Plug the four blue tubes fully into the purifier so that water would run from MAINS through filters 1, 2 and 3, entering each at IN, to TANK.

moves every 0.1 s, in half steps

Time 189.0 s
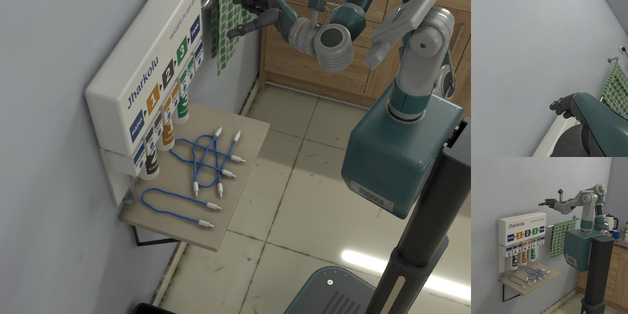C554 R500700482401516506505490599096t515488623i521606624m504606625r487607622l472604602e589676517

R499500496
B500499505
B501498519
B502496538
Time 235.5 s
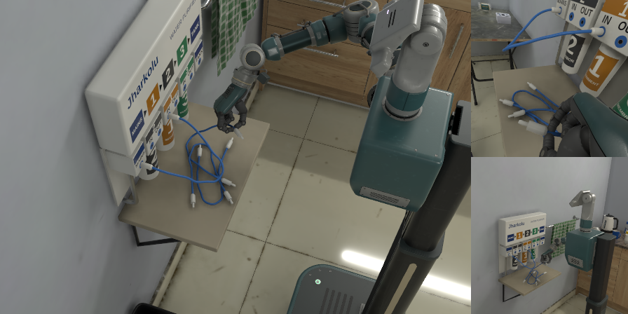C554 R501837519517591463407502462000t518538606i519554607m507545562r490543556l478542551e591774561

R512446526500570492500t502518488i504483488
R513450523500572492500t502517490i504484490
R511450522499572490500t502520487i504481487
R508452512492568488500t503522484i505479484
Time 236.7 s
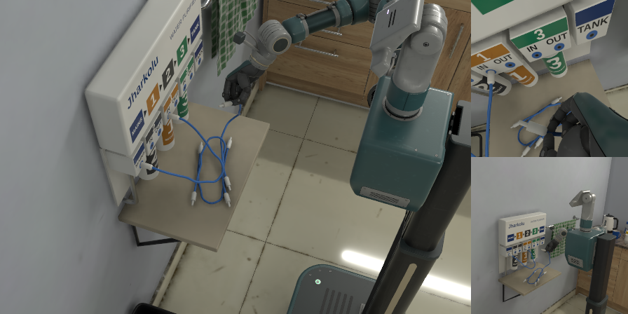C554 R500810515482561423440555558000t518539606i519554607m507546561r490544554l478543550e603761564

R493464469455550476500m500499501
R483476472455550476500
R473488473453552475500e477510499
R463500474453552475500l501500500e470514499
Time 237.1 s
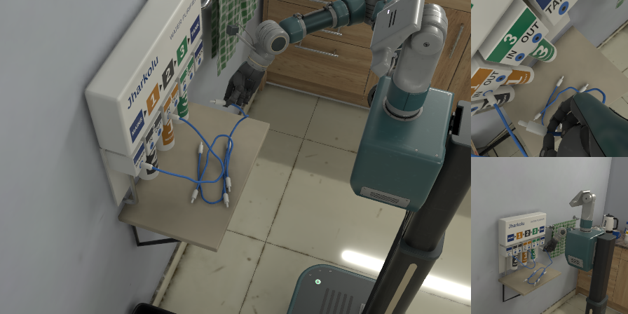C554 R495803509457536417476584549000t518539606i519554607m507545562r490544556l477542550e600762564

R456504474453550475500
R455508476455546476500
R453508483460542479500
R450512494474528485500
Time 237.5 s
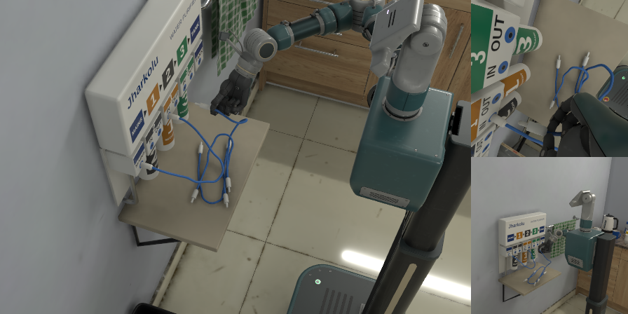C554 R485804506438521424501596526000t518539606i519554607m507545562r490544556l478542550e592767563

R449514505488516493500
R455514510
R467510508
R485504505500500500500
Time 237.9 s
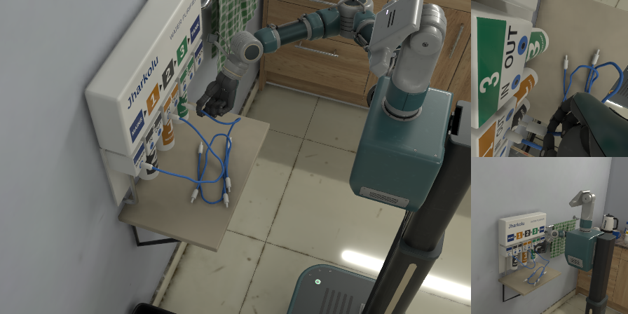C554 R475807508434519427505598520000t518539606i519554607m507545562r490544556l478542550e585771561

hold
hold
hold
hold
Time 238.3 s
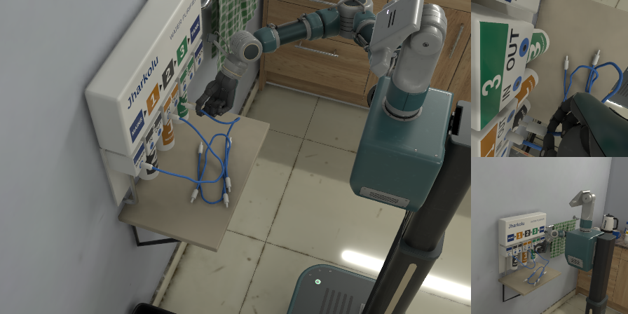C554 R475807508434519428505598520000t518539606i519554607m507545562r490544556l478542550e585771561

hold
R501500496
R500500494
hold
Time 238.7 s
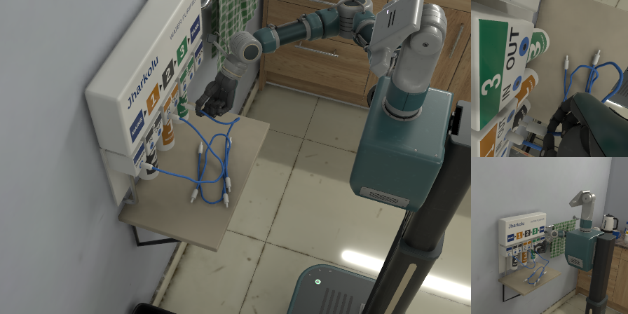C554 R475808508434519428505598520000t518539606i519554607m507545562r490544556l478542550e584771561

hold
hold
R496496501497500489500
R493494504494502481500
R487494504495502485500
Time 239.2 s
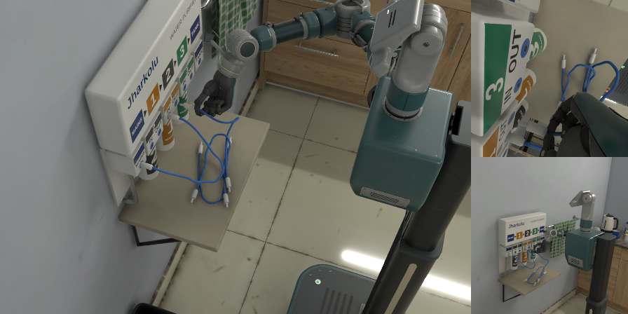C554 R474807509435521427512598518000t518539606i519554607m507545562r490544556l478542550e582771561

R489498503
R490498501
R492498502
R492498500
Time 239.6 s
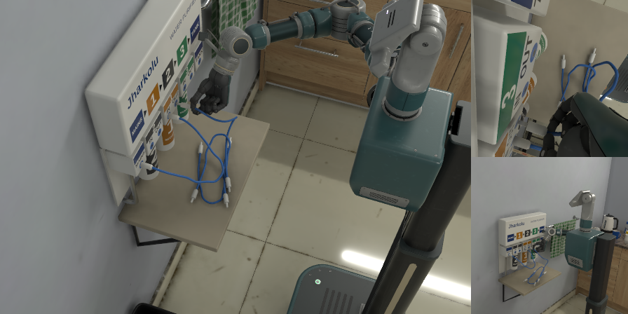C554 R472807510435523427515597517000t518539606i519554607m507545562r490544556l478542550e579771560

R492498500
R488498502500504500500
R485496505501510502500
R478496509503510503500t502519488i504482488
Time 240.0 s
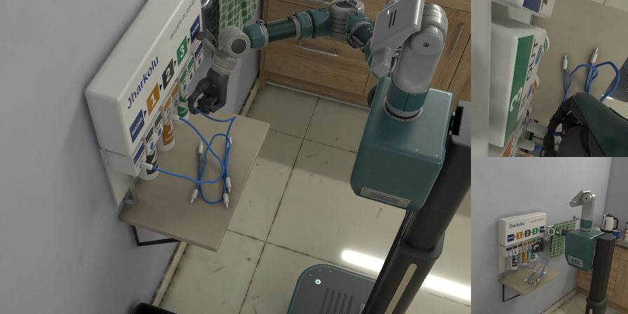C554 R470807510434523428515597517000t518539606i519554607m507545562r490544556l478542550e578772560

R472496511502508501500t503522485i505480485
R471496513t504524482i506477482
R465494517501504502500t504526479i506475479
R470494518t505528476i507473476
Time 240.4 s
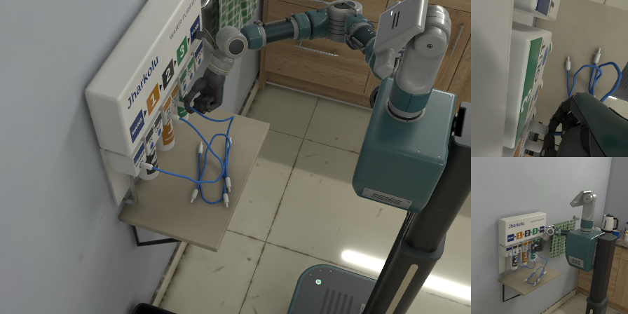C554 R467807511431523431516597517000t518539605i519554607m507545562r490544556l478542550e575772559

R476494516t505529475i507472475
R486496510e503490503
R499500504
R505502503
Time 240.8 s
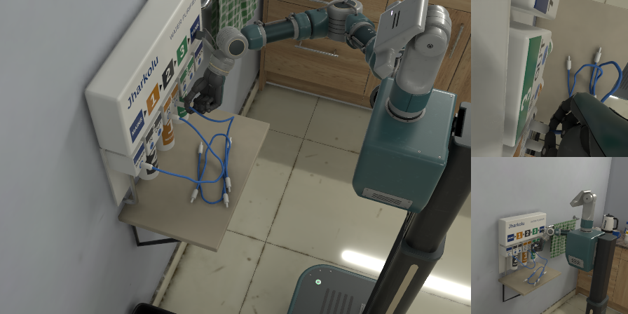C554 R467806511430523432515597517000t518542605i519556607m507545562r490544556l478542550e576771559

R508502500
hold
hold
Rt505526476i507471476m500500501r500499500
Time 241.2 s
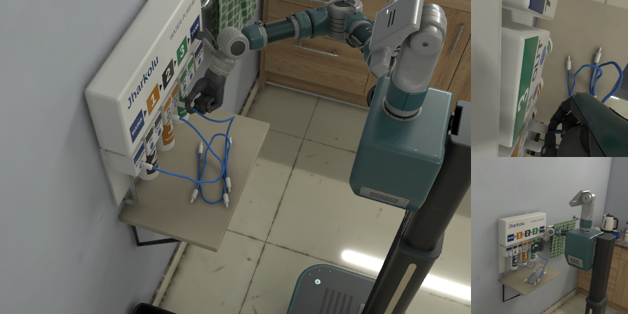C554 R468807511430522432515597517000t518542605i519554606m507545562r490544556l478542550e577771560

R501500502t504519486i505480485m500500503r500498502l500499501
Rt501503497i501497497m500498507r500499504l501499503
R503500503t500488502i499510501m500500507r500498508l501498506
R507498508t499485503i498513502m500499506r500499506
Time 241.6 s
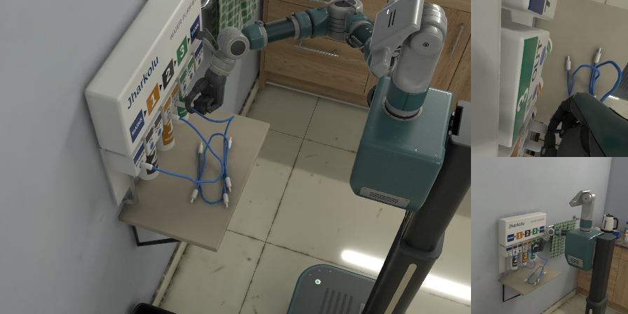C554 R468807511430522432515597517000t518541605i519554606m507543567r490542558l478541552e577771560

R514496512t500484503i498513502
R525496513t500493500i498512501m499500505r500500504l500500502
R536492510t500499499i499506500l500500502
R553478496506494505500t500502499i500499500r500500502
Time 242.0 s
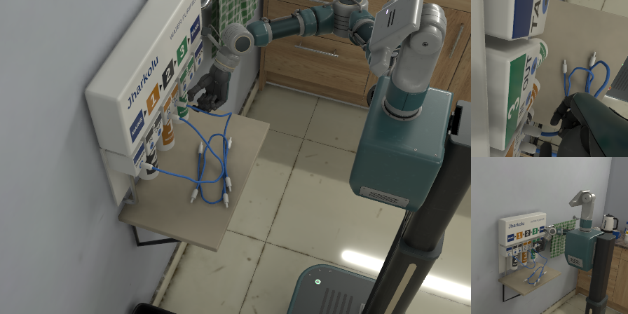C554 R472806514430523432515597517015t518527607i517570608m506544574r490541566l478540557e582769561

R572468482513486509500t499500500i500498500r500499501l500500502
R583466462517476516500
R585472443520466523500
R582490425520454532500l501499501
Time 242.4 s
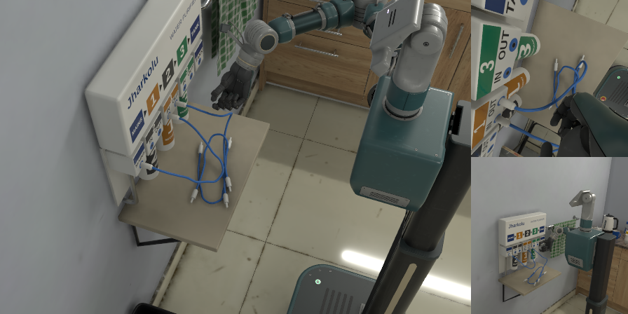C554 R488800507439524425501596529014t517527607i517568608m506544574r490540567l478540559e595764564

R578504414520444538500
R571516411519442542500
R562524414522442544500
R541544427530446543500e501516498
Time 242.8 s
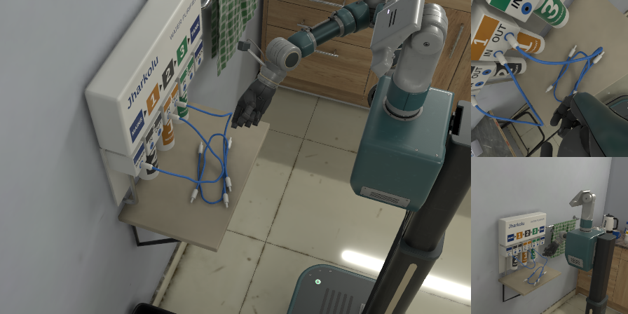C554 R502801491462522410466587536014t517527607i517568608m506544574r490540567l479539560e602765564

R519564438537450545500e481532493
R506576444539452547500e472542490
R503582447541454546500e471548486
R503582449541456546500e469550482
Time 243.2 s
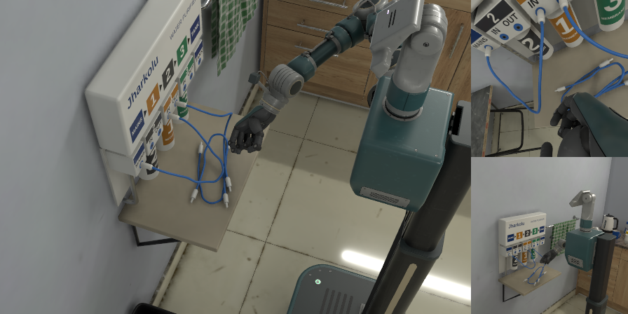C554 R507818477489541410425556535014t517527607i517568608m506544574r490540567l479539560e597773562

R503582449542458544500
R497586455547466538500
R486592462554476532500
R475598474562492525500
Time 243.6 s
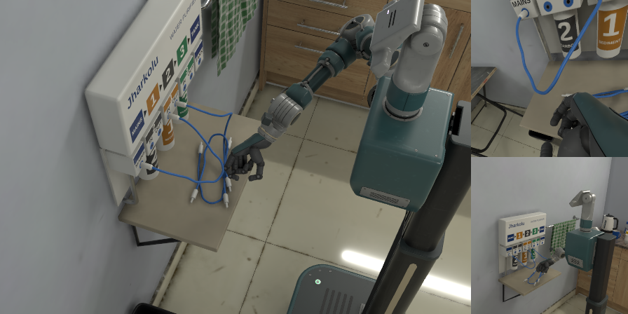C554 R506837469496567426406522525014t517527607i517568608m506544574r490540567l479539560e590786556

R462596484565504520500
R447576497553510515500
R434554510535508510500e452538460
R423534523516504506500e450508480
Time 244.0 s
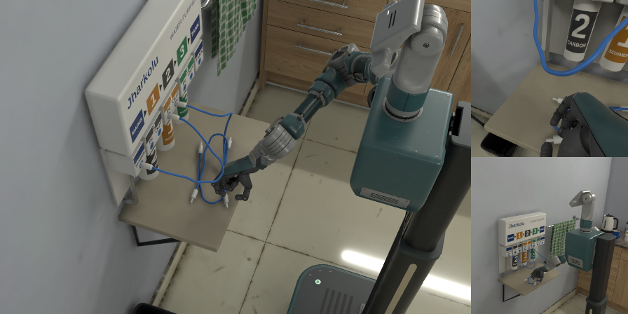C554 R496854469486588455405501533014t517527607i517568608m506544574r490540567l479539560e581801544

R415520530e448494488
R414514532e449490490
R417512529e449490490
R432510523
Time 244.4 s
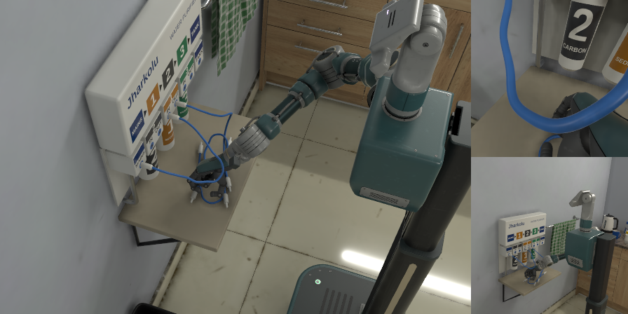C554 R478858476485589457406500533014t517527607i517568608m506544574r490540567l479539560e571799542

R453506516
R476502509
R492500502
hold
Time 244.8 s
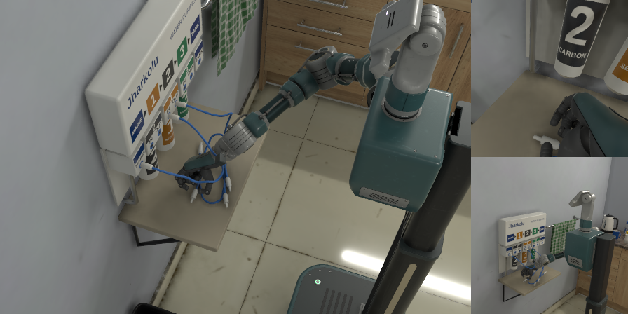C554 R471859479485589457406500533014t517527607i517568608m506544574r490540567l479539560e566798541

hold
hold
R500512492504494505500
R498524488505488509500t501503499i501496499m500500499r500500499l500500499
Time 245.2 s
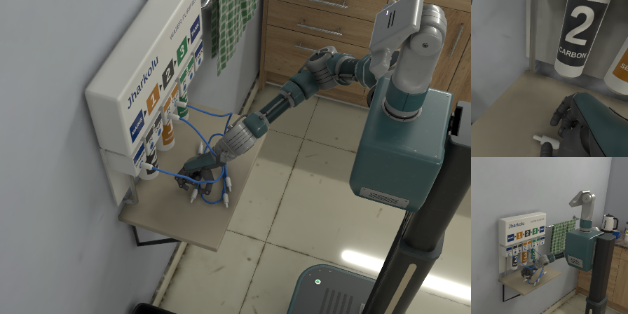C554 R471860478484589457405498532014t517527607i517568608m506544574r490540567l479539560e567799540

R499530490504490507500t501502500i501498500m501500500
R501526496t501504498i501496498m500500499
R501518498t501509496i501491496m500500497r500500497l500501498
R501508498t500503500i500496500m500500501r500501500l500500501
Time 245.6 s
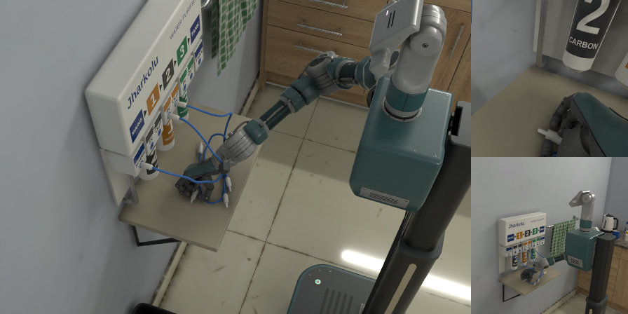C554 R471866477483589458404495527008t518531605i518563606m506544573r490540565l479539559e567802538

Ri500497502m500500501l500500501
Rt499497502i499502502
R501494498t500505498i501493497m500500499r500500499l500500499
R503488497500498500500t501513494i503486493m500500497r500500497l501500497
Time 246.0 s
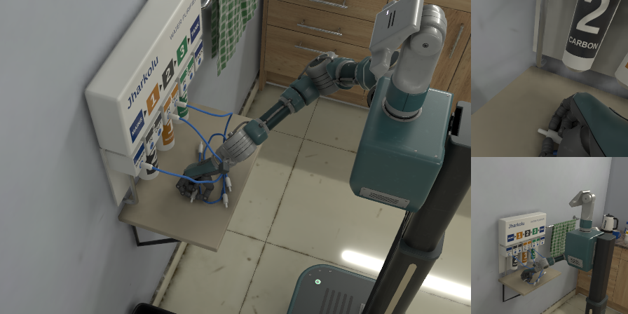C554 R471866477483589458404495527004t518533605i518561607m506543573r490541566l479539560e567801538

R511486495500494500500t502517491i504483490
R519488494500490500500i503484491m500500497r500500497l501501497
R523496493500486500500t502518489i502483490m500500497r500500497l501500497
R523502493500486500500m500500497
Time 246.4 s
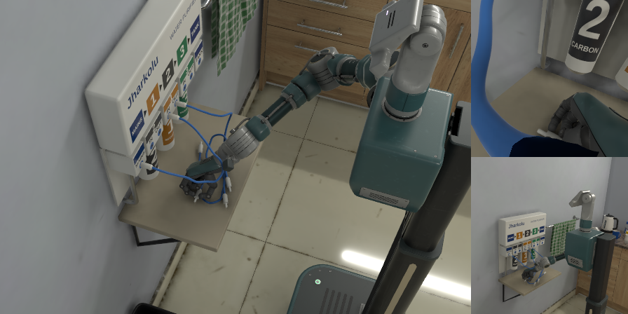C554 R474864477486589457402495521002t519534607i519558606m506543569r490540562l479540556e568799541

R514504492t501519487m500500497r500500497l500500498
R505504494500496500500t501515491i502489494
Rt500505497i501496498m500500501r500501500l500501500
R501502498t500499500i500501500r500500502l500500501
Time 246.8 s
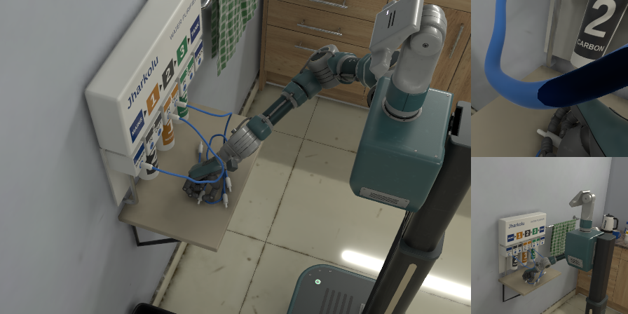C554 R476864476488589456402495517002t519533608i519557606m506543567r490540559l479540554e568798542

Rt500498500
Rt500497500i500502500
Rt500497501i500503500
Rt500495500i499506500m500500501r500500501l501500501
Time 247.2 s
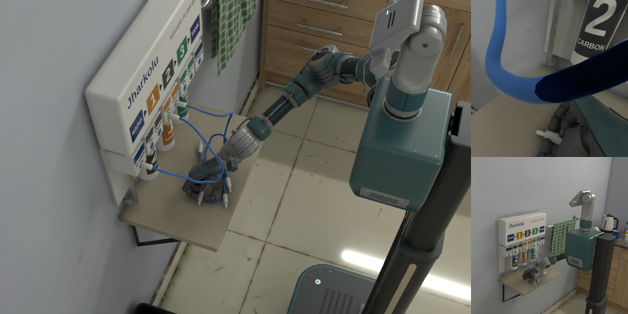C554 R476865476488589456402495517006t519531608i519559606m506543568r490540561l479540555e568798542

Rt499497499i499505501m500500503r500500502l500500502
Ri499504501m500500505
Rt499500499r500500502l500500502
R502500499m500500503r500500502l500500502
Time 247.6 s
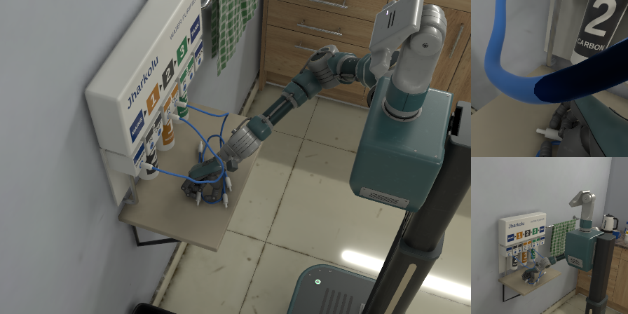C554 R476865476488589456402495517011t518528607i518565607m506543572r491540563l479540557e568798542

R503500510501498498500e495484510
R504498522r500500502l500500502e493472517
R503496530503496495500e492466521
R505498530502496493500
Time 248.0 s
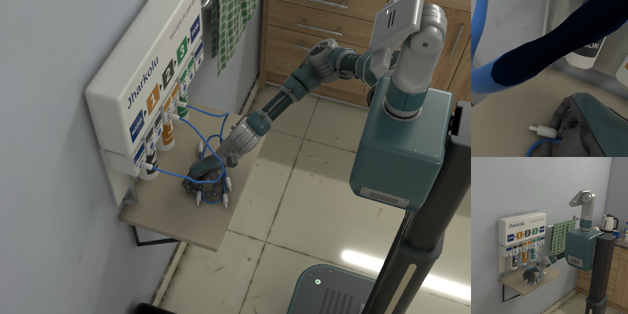C554 R476864480490590457401497515011t518528607i518565607m506543574r491540566l478539559e567794544

R504500522500496494500
R505500509
R502500501
hold
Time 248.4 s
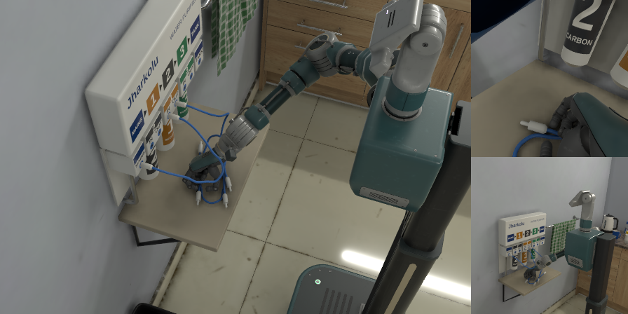C554 R477865483494590457401500514011t518528607i518565607m506543574r491540566l478539560e566791546

R501500498502500499500
hold
hold
R492496480500502506500
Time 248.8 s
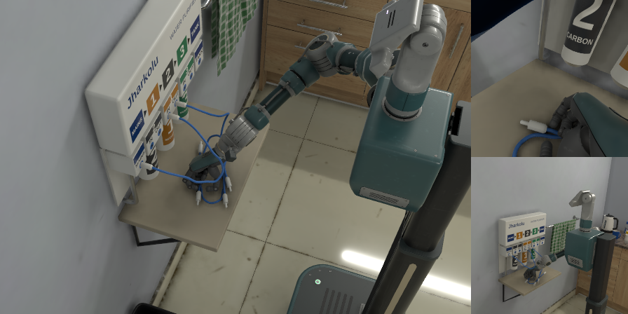C554 R477865483494590457401500514011t518528607i518565607m506543574r491540566l478539560e566791546

R485492463499504511500
R488494447
R494498445501502504500
R498502451
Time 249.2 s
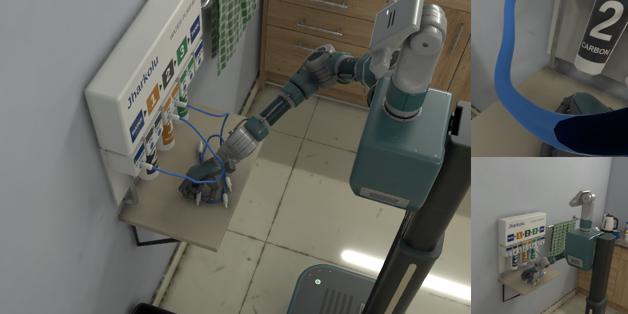C554 R474864474489590457401495516011t518528607i518565607m506543574r491540566l479539560e566798541

R500506466
R499510484
R500512494
R502508506
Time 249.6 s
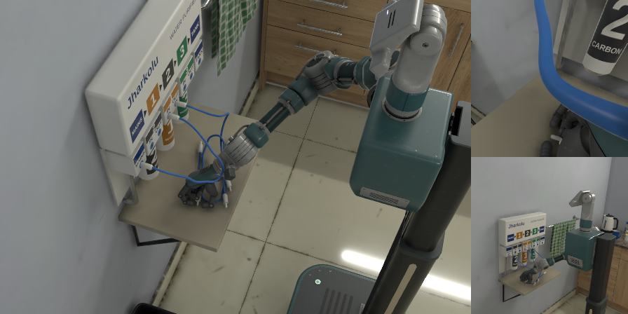C554 R474866470488590457401495516011t518528607i518565607m506543574r491540565l479539560e565801538

R503504518r499500501e502488512
R505504530e504482520
R503504539
R504502541
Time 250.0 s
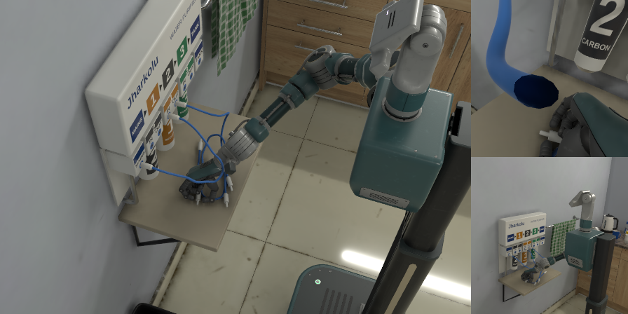C554 R474866475488590457401495516011t518528607i518565607m506543573r490540566l478539560e566798541

R505502543
R504502534t499500500m500500501
R504502528t498500500
R502500514
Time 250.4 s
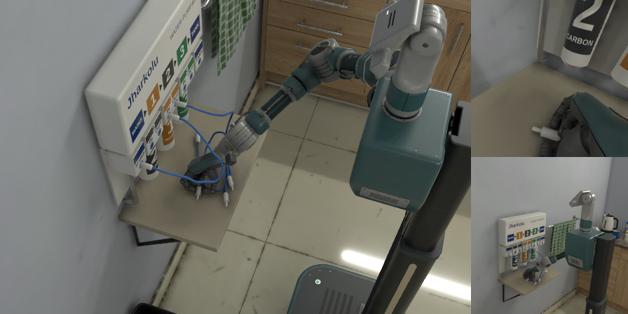C554 R475866483489590457401495516011t519528607i518565607m506543574r490540566l478539560e568795544

R502500506
hold
hold
Rt498500499
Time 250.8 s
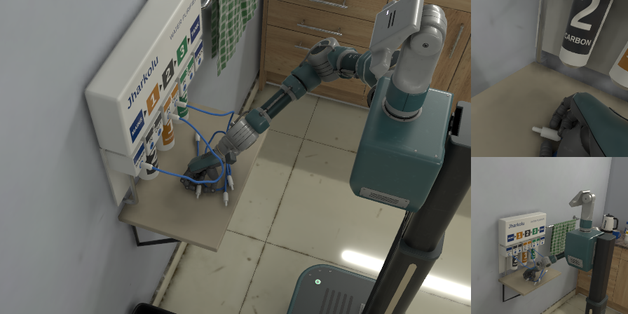C554 R475866483489590457401495516011t518528606i518565607m506543574r490540566l478539560e568794545

hold
hold
Rt498500500
Rt498500501
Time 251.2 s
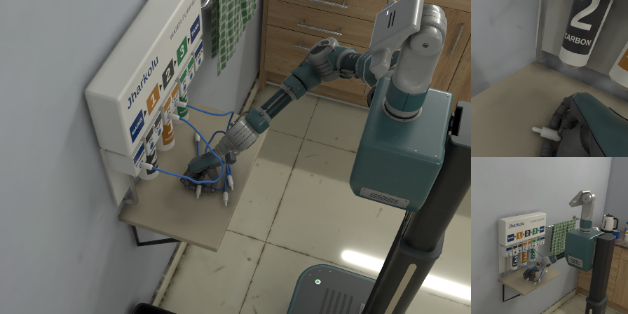C554 R475866483489590457401495516011t518528606i518565607m506543574r490540566l478539560e568794545

hold
R499502498508498500500
R499502498518496499500
R499500502523494499500t498501500
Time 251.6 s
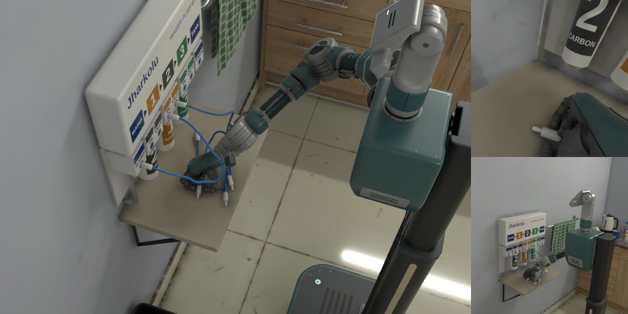C554 R475866484490592462401495514011t517528607i518565607m506543574r490540566l478539560e566794544

R500502508520496498500
R502502514514498498500t498501500
R503502518506498500500
R502502520
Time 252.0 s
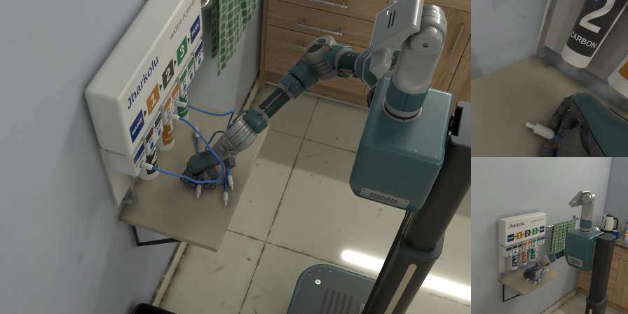C554 R475866487492595472401495512010t517529606i518565607m506543574r490540566l478539560e565793545

R502502520
R502504514
hold
Rt499499500
hold
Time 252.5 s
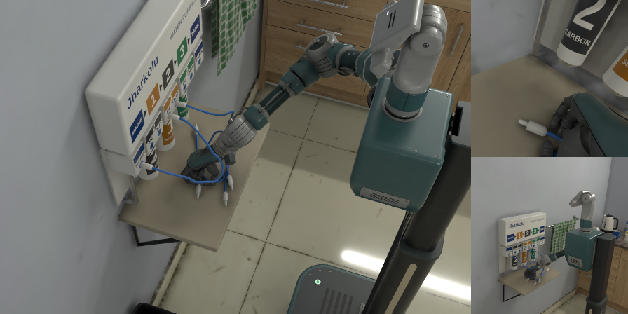C554 R475866490491595472401495512010t517529606i518565607m506543574r490540566l478539560e566792546

Rt499500500i500499500
R501504498496500495500t500503499i500497499
R501508496492500486500t501510496i502491496m500500497r500501498l501500498e471474502
R499508496492500486500t502519491i503483491r500500497e469474501
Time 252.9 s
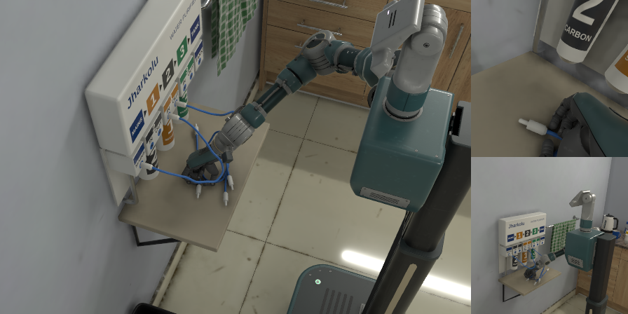C554 R475867490497595468401501512004t518533605i519560605m506543573r490540565l479540559e564789546

Rt503528484i505477484m500500497l501500497e483488499
R501504496t504527483i505479485m500500497r500500497
R503502495500498500500i504480487m500500497r500500497l501500498
R501502496t503524485m500500497l500500498
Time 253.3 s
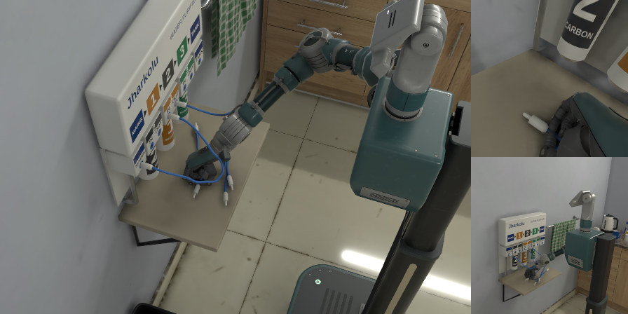C554 R475867489499594467401503512000t519541602i519555603m507543569r490540562l479540556e562787546

Rt504524483i505478485m500500497r500500497l500500498
Rt504524481i505477483m500500497l500500498
Rt505525479i506475481m500500497r500501497l500501498
R503500497t505526478i506474480m500500497r500501497l500501498
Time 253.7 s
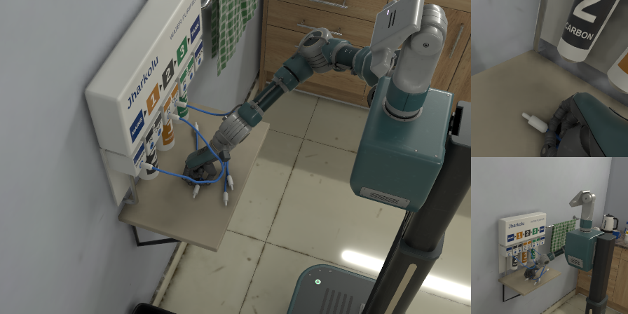C554 R475867489499594467401503511000t518542604i519556605m507543565r490540559l478540553e561787546

R503494497m500501498l500501498
R507484496500504500500m500501498r500501498l500501498
R513474494500510500500t505524479i506474481
R523472493500514500500t504522483i505477484m500501498r500501498l500501498
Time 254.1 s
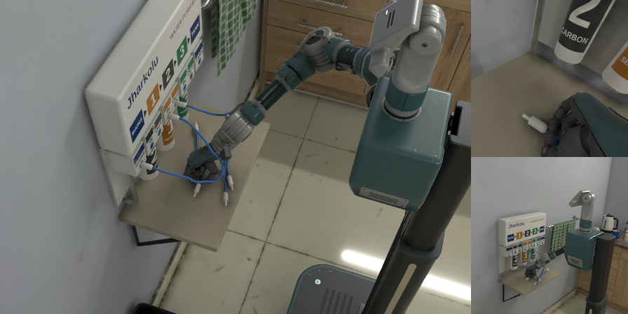C554 R477864489498594467401503516000t518542605i519556606m507544563r490541556l478541551e563787547

R527472492500514500500t503518487i504480488m500501497r500501498l500501498
R522480496500510500500t502515490i503483491
R511490497500506500500t502514491i503485492m500501499r500501499
Ri503485491m500500501r499502500
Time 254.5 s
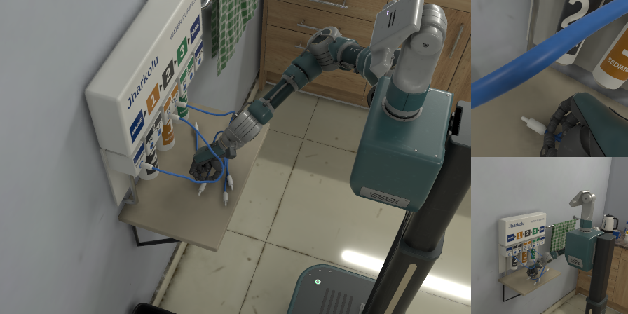C554 R480860489496594467403503522000t518541607i519555608m507545561r490542555l478542550e568788549

Rl501500501
Rt502516489
Rm500500501r500500501
hold
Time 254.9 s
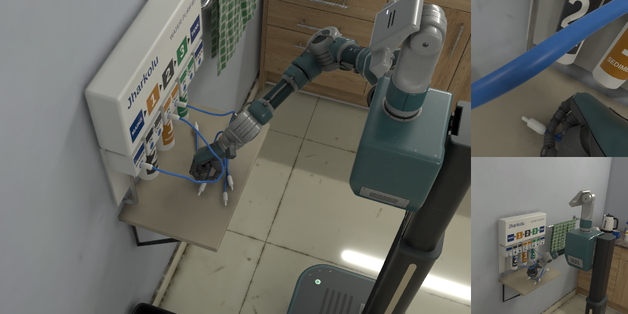C554 R480860489496594467403503522000t518541607i519555607m507545562r490543556l478542550e568788549

hold
hold
hold
hold
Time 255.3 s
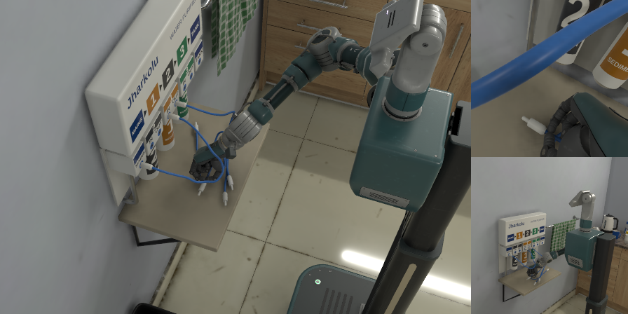C554 R480860489496594467403503522000t518541607i519555607m507545562r490543556l478542551e568788549

hold
hold
hold
hold
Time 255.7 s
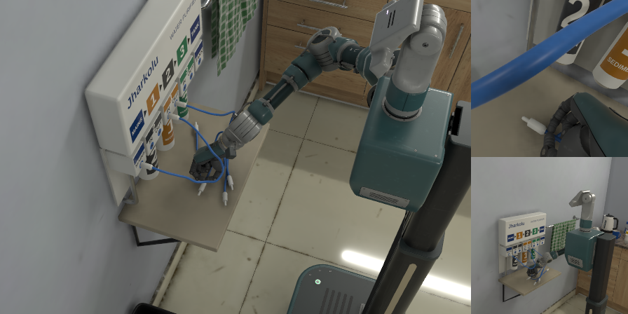C554 R480860489496594467403503522000t518541607i519555607m507545562r490543556l478542551e568788549

hold
R493506485501498502500
R486514475499496504500
R484520474499496504500
